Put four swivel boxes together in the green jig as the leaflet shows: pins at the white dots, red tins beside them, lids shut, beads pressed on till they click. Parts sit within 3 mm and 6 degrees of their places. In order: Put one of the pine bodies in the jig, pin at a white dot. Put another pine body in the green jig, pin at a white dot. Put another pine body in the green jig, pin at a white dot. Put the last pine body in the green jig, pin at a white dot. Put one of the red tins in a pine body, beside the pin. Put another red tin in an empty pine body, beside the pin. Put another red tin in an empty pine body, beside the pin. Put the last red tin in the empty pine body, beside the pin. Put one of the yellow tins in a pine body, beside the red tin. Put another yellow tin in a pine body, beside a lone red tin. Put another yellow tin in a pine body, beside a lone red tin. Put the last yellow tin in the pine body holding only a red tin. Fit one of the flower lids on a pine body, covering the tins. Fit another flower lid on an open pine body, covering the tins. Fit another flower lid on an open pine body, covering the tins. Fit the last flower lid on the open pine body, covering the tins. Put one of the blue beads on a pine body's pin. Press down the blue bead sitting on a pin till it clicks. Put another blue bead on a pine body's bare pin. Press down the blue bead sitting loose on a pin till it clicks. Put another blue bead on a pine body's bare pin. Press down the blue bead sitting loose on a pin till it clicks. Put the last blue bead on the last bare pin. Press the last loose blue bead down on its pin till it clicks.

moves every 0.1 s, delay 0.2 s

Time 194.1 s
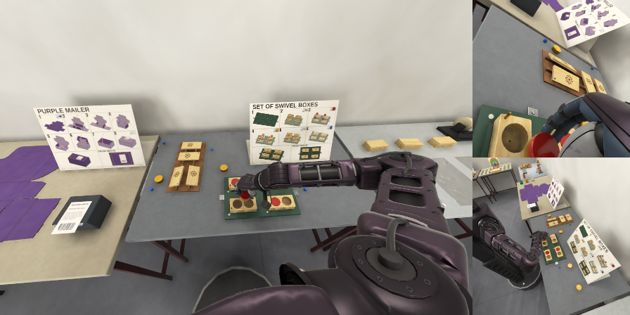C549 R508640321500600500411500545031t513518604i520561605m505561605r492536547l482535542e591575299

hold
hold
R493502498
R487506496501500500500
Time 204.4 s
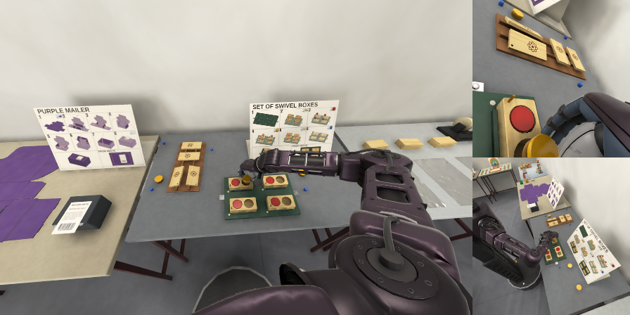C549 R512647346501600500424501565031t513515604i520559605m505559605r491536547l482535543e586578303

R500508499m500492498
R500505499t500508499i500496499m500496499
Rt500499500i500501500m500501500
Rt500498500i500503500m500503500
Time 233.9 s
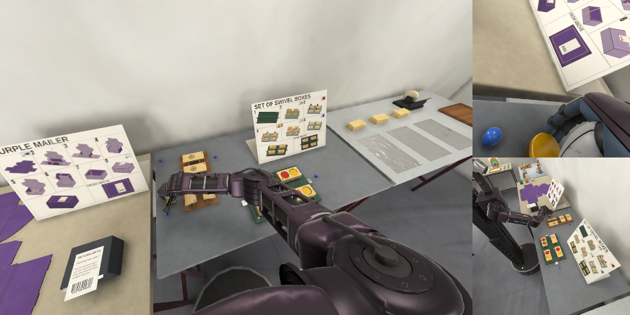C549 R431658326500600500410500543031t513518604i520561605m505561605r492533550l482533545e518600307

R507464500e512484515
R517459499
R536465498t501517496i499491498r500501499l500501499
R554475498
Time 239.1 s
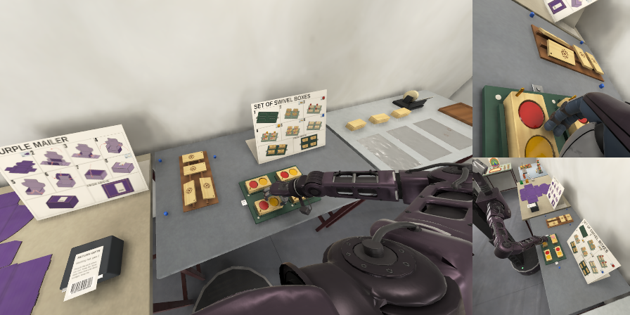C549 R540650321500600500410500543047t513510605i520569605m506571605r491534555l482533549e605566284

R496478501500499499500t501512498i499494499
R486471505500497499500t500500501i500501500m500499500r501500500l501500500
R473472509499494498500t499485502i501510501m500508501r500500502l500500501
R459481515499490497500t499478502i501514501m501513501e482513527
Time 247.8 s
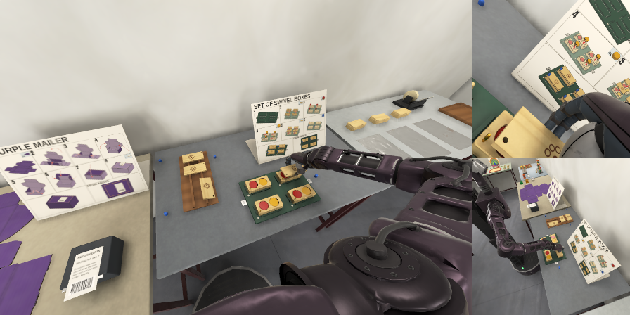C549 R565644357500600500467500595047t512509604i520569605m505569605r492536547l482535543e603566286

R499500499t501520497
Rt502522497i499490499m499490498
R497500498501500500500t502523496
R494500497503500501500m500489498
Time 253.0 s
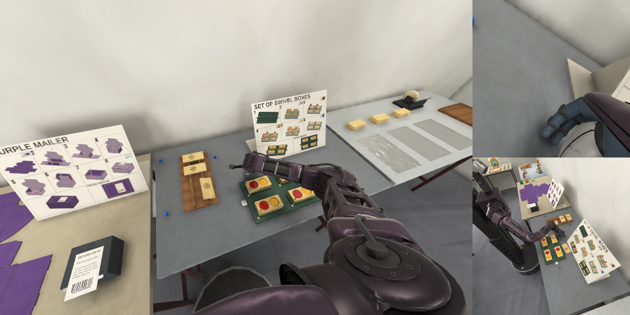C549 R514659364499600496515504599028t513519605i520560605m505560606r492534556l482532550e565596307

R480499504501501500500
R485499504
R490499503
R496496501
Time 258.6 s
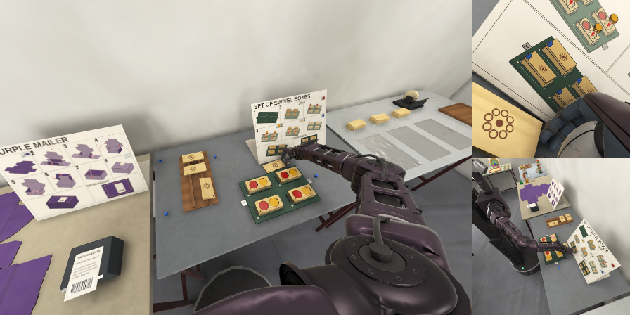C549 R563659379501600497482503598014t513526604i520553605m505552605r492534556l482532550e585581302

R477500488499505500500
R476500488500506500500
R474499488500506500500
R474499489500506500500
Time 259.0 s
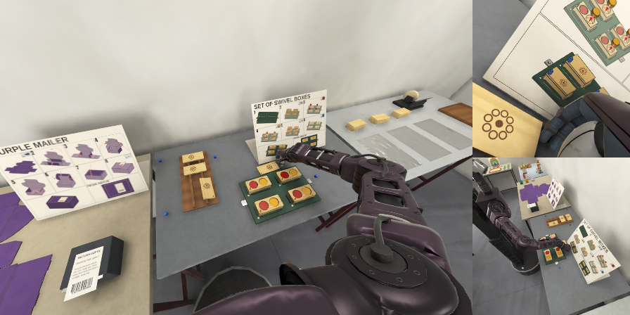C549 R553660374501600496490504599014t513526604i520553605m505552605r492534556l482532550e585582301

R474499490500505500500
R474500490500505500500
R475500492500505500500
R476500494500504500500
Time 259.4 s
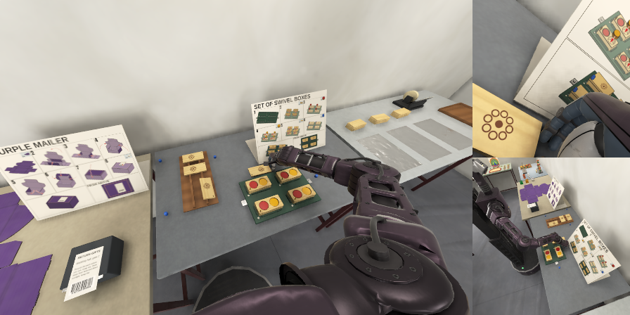C549 R544659370500600496497504600014t513526604i520553605m505552605r492534556l482532550e583585301

R477499496501502500500
R477500497
R481500498502500500500
R484499499
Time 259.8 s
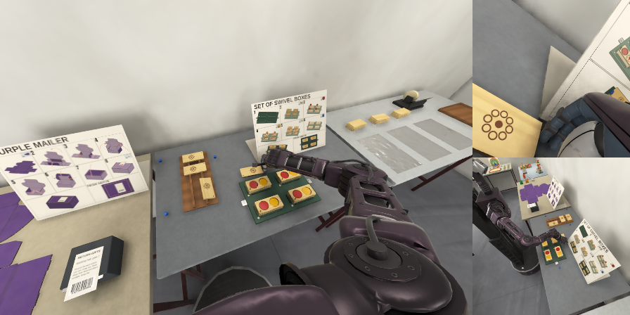C549 R534659369500600497501503600014t513526604i520553605m505552605r492534556l482532550e579588303

R489499499502500500500e496501503
R493499499502500500500e498499502
R496495498
R497491497501499500500t500494500i500506500m500506500
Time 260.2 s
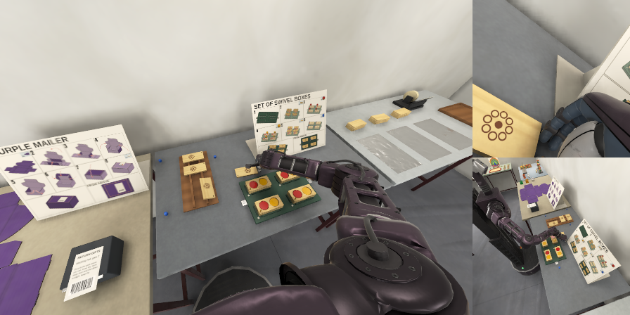C549 R529659369500600499501501600014t513526604i520553605m505552605r492534556l482532550e577589304

R495486496500497500500t500482500i500518500m500518500
R491484494500495500500t500476500i500524500m500525500
R485485492500492500500
R481488490500490500500
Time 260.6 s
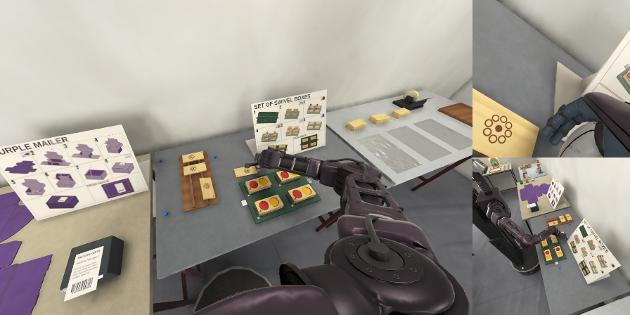C549 R527654367500600500497500600045t513511605i520569606m505568605r492534556l482532550e578587304

R481492490500490500500
R482495491500491500500t500498500i500501500
R485497493500493500500
R489499495500495500500
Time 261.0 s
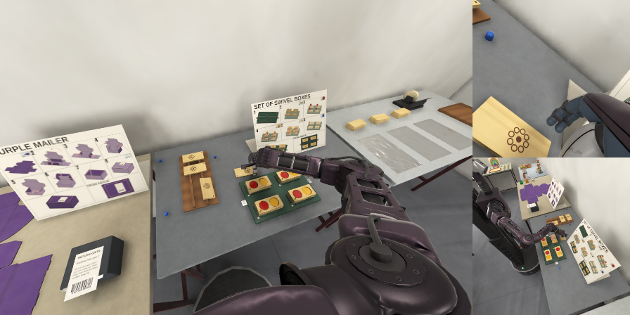C549 R519651364500600500483500599065t513501605i520578605m505578605r492534556l482532550e578587305

R494500497500497500500
hold
hold
hold
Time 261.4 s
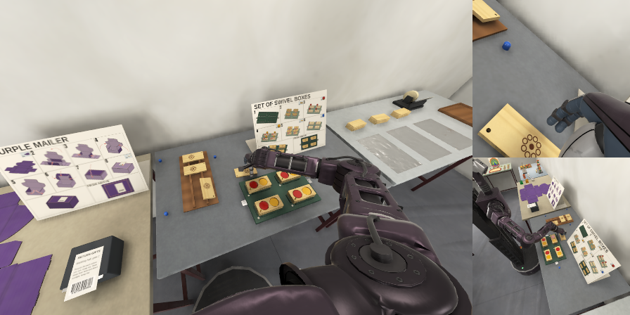C549 R517651362500600500479500598065t513500605i520578605m505578605r492534556l482532550e577587305

hold
hold
R500500499
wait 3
R492504504t500503500i500499500m500498500l501500499
R485510509500499500500t500509500i500496500m500495500r500500498l501501498
R486515508t500504500i500498500m500498500r499500500l500500499
R493517504t500499500l500500501
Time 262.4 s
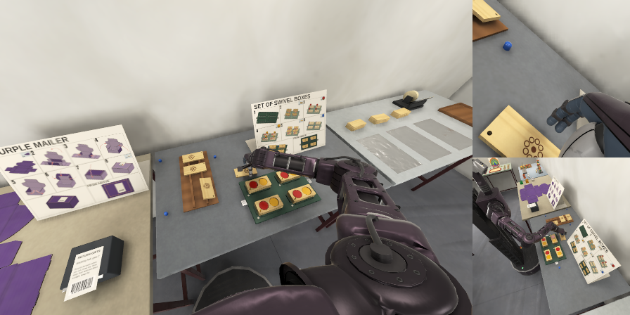C549 R514653365500600500478500598061t513503605i520577605m505576605r492534555l482533550e574589307

R498516500i500501500m500502500r500500501l500500501
R499512499
R499506499
hold
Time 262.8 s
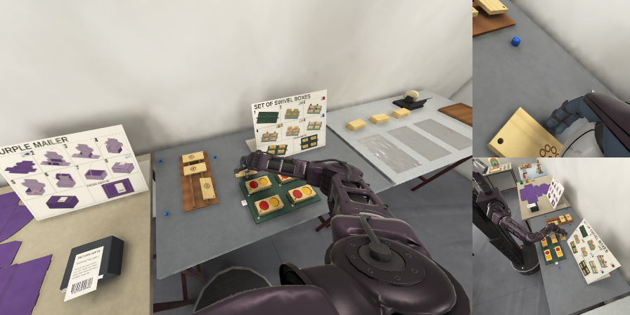C549 R512660366500600500478500597061t512503605i520576605m505576605r492534555l482533550e570592306

hold
Rt500504500i500495500m500495501
hold
Rt500504500i500495500m500495500
Rt500504500i500495500m500495500
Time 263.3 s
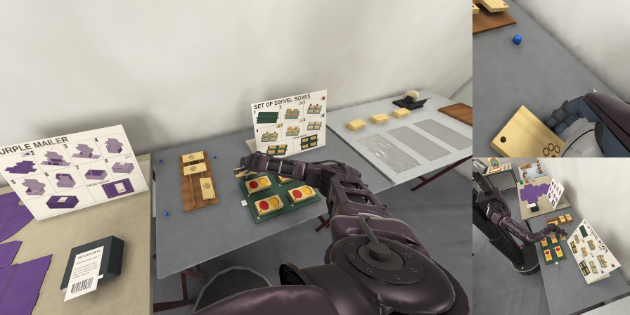C549 R512660366500600500478500598056t513505605i520573605m505575605r492534555l482533550e570593306

Rm500495500
Rt500504500i500497500m500495500
Rt500503500i500499500m500499500
Rt501510499i500495499m500497499r500500498l500500499
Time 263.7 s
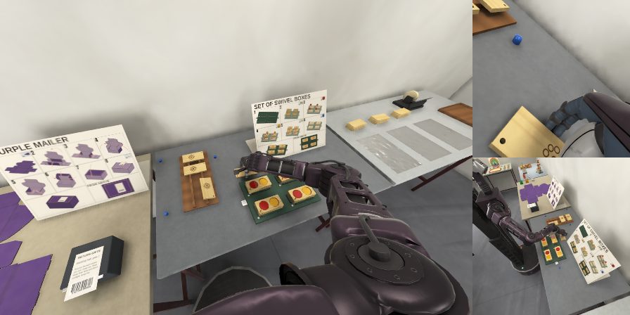C549 R512660366500600500478500597050t512507605i520569605m505571605r492534555l482533550e570593306

Rt501517498i499491499m500494499l500500498
Rt501518498i499490499m500493499r500500497l501500498
Rt501519497i499488499m500491499l501500498
Rr500500498l501500498
Rr500500498l500500498
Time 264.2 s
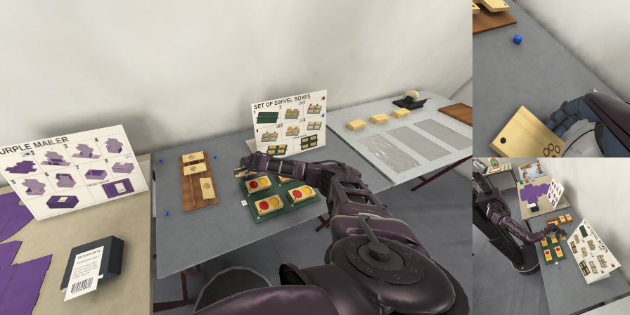C549 R512660366500600500478500598047t512509604i520568605m505569605r492534552l483533547e570592306

Rt502519498r500500498l500500498
hold
R500498499r500500498l500500498
R500488499e505491503
R500474500
R505461499r500501499l500501499
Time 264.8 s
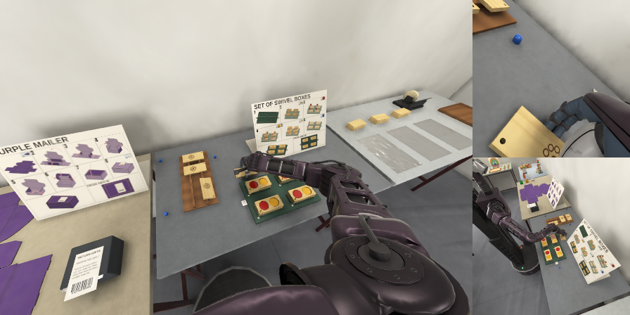C549 R512658365500600500478500598047t513509605i520568605m505569605r492533549l482533544e571591307

R514455497500499500500
R533460493500498500500
R551470490500497500500r499501499l500501499
R563483488499496500500
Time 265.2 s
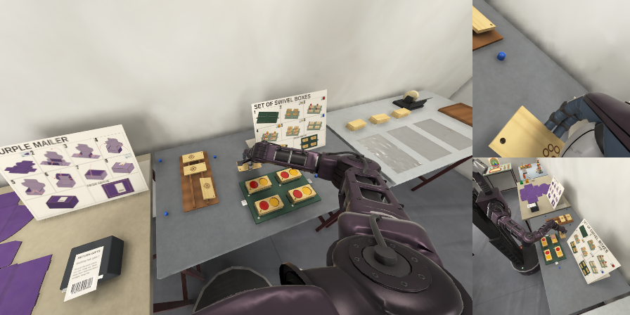C549 R520641364500600501477500597047t513509605i520568605m505569605r492534548l482534544e581582305

R567493488499496500500
R564499489500496500500
R557502490500496500500r500501499
R548506492500497500500
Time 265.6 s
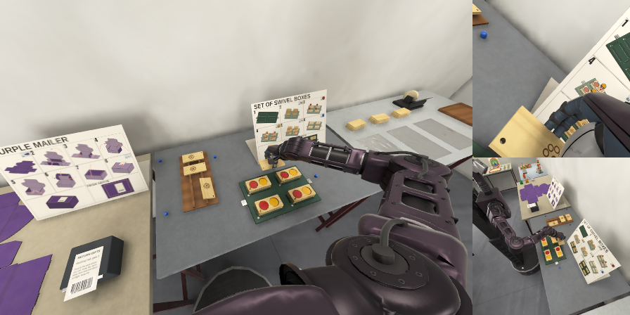C549 R546637360500600500471500596047t513509605i520568605m505569605r491535548l482535543e598570293

R538511493500498500500
R526516495
R514516497
R505511498
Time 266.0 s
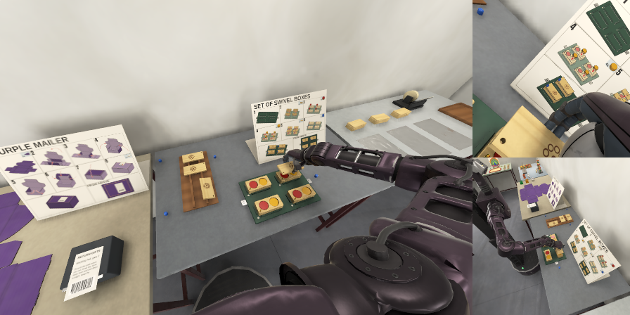C549 R563642357500600500468500595047t513509605i520568605m505569605r491536547l482535543e603565286

hold
hold
hold
hold
hold
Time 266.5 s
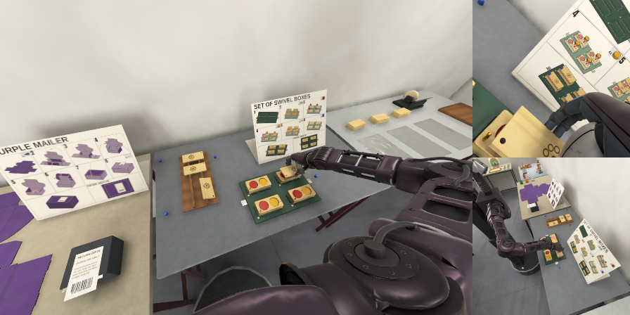C549 R565645357500600500468500595047t513509605i520568605m505569605r491536547l482535543e603566286

R498500500
hold
R499499500
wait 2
R495500499
R491500499
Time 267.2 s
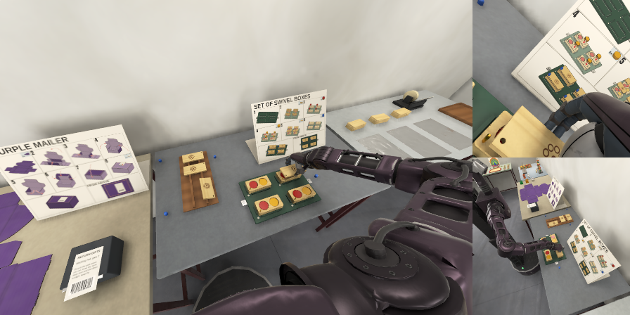C549 R565645357500600500468500595047t513509605i520568605m505569605r491536547l482535543e603566286

R491500499
R494500499499499499500
R497501499
R498501499500500500500
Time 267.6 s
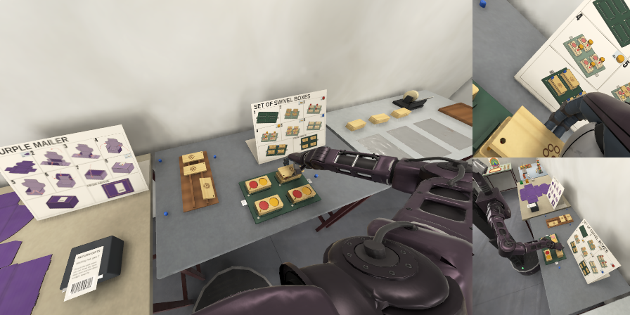C549 R562645357500600500467500595047t513509605i520568605m505569605r491536547l482535543e603567287

hold
hold
hold
R500500499
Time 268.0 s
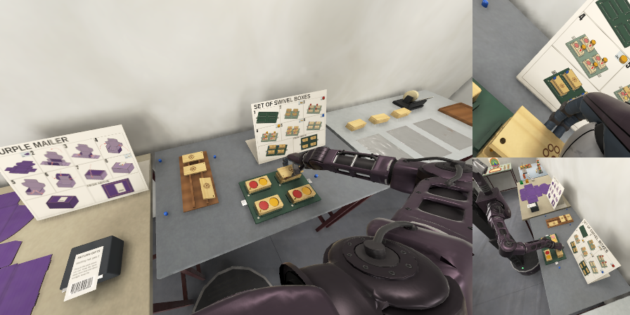C549 R562645357500600500467500594047t513509605i520568605m505569605r491536547l482535543e602567287

R500502499
R499503499
R499504500
hold
hold
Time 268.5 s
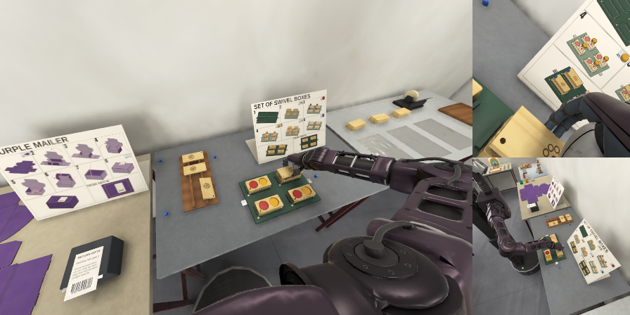C549 R562647357500600500467501595047t513509605i520568605m505569605r491536547l482535543e602568287

hold
R499502499
R499504499
R499505499
R499505499
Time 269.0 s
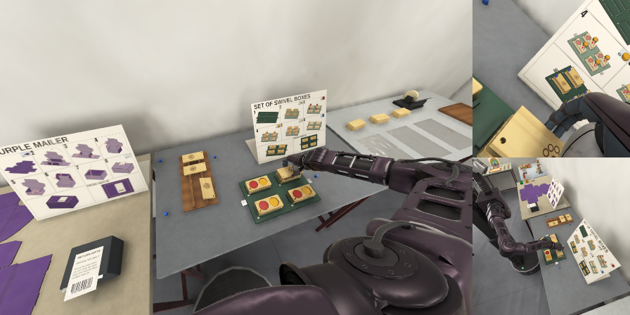C549 R562648357500600500467500594047t513509605i520568605m505569605r491536547l482535543e602569288

R499505499
R499505499t501515498i499492499m500494499
Rt500505500i500497500m500498500
Rt500499500i500501500m500501500
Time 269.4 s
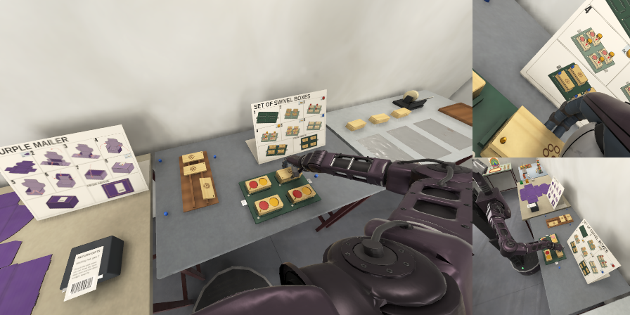C549 R562650357500600500467500595047t513509605i520568605m505569605r491536547l482535543e601570288

Rt500497500i500503500m500503500
Rt500495500i500505500m500505500
Rt500493500i500508500m500507500r500500503l500500502
Rt500496500i500506500r500499503l500499502
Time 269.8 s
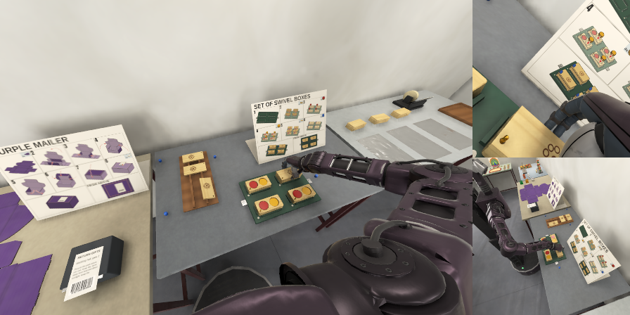C549 R562650356500600500467500595056t513504605i520572605m505573605r491536547l482535543e601570288

Ri500503500m500503500r500498506l500498505
Rr500500504l500499503
Rr500500503
Rr500500502l501500501
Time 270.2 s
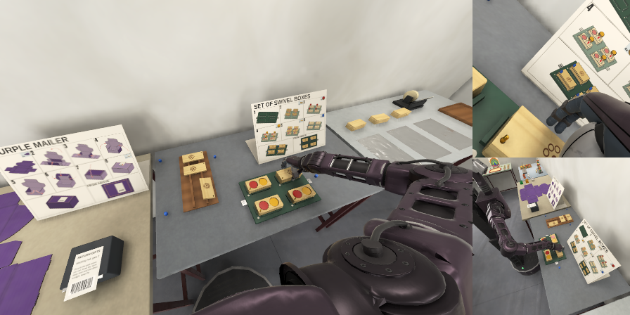C549 R562650356500600500467501595063t513501605i520577605m505577605r492534552l482533547e601570288

Rt500501500l501500501
Rr500500502l500500501
R499498500l500500501
R499488500r500500501l500500501
R499477498500499500500t500494500i500506500m500506500l500500501
R496470489501496500500t500490500i500510500m500510500
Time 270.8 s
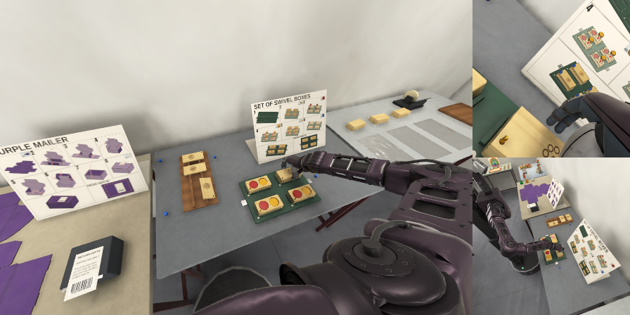C549 R562649357500600500467500595062t513502605i520577605m505577605r492534555l482533549e602569288

R491469481502491501500
R480480475502484501500l501500501
R469493475503478502500
R459500480503476503500
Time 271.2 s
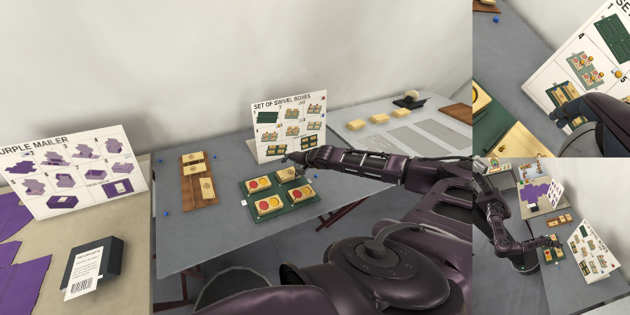C549 R558637350499600502455498589081t513493604i520587605m505586605r492534555l482533549e606562283

R453501488503476503500
R450500493503476503500e488512518
R449500496503476503500
R449499498502477503500
